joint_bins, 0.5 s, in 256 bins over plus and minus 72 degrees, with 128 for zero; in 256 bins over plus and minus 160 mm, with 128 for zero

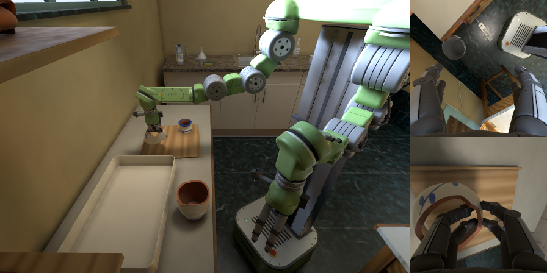R joints 21 31 38 24 120 115 -127, 569 -489 120, -15 -34 -93, -38 -85 37, 2, tips 18 -9 146, 18 9 145, -18 9 146, -18 -9 146. L joints 11 -24 91 51 108 162 116, 464 268 216, 0 -1 -100, -94 -33 0, 126, tips 18 74 147, 18 -74 147, -18 -74 147, -18 74 147. Torso joints 759. Base. Camera 773 451 701, -39 -73 -57, -88 48 -1

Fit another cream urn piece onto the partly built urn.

126 126 131 129 126 131 128 0 128 128 128 128 128 128 128 128 128 128 128 128 128 128 128 128 128 128 128 255 128 128 128 128 128 128 128 128 128 128 128 128 128 128 128 128
